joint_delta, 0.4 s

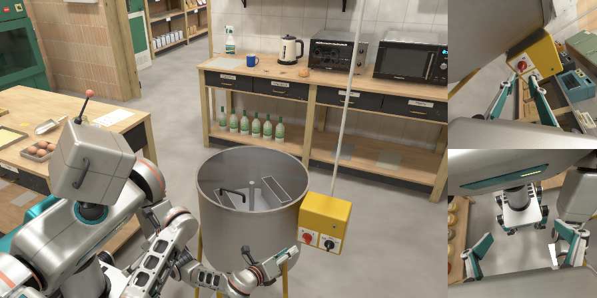R joints 132 7 -74 98 -84 124 -121, 375 20 923, -64 0 -76, 0 100 0, 144. L joints 66 -13 -13 88 -48 -112 -38, 755 358 788, 33 93 -17, 70 -11 71, 34. Torso joints 75. Camera 973 -504 1748, -41 75 -51, 89 46 -3

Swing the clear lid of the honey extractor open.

R499499500498500503498500 L496497504501497504495500 T505
